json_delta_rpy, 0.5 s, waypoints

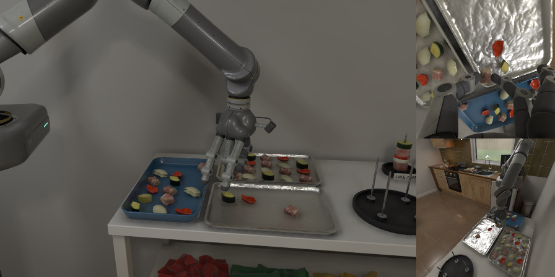R 661 26 74, -3 -3 -100, -66 -75 4, 20, tips 0 -22 176, 30 111 167, 0 21 178, -30 111 167. Base. Camera 455 -828 491, 14 93 -35, 99 -15 -1

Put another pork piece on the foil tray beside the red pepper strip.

{"arm": {"position": {"x": 70.0, "y": -68.9, "z": -13.2}, "rotation": {"roll": 0.1, "pitch": -0.3, "yaw": -6.2}, "grip": 0.04, "thumb": {"thumb_x": 0.0, "thumb_y": 3.2, "thumb_z": -1.8}, "index": {"index_x": 0.0, "index_y": -0.3, "index_z": 0.2}, "middle": {"middle_x": 0.0, "middle_y": -5.5, "middle_z": -1.6}, "ring": {"ring_x": 0.0, "ring_y": 0.0, "ring_z": -0.1}}, "base": {"forward": 0.1, "left": 0.0, "turn_left": 0.0}}
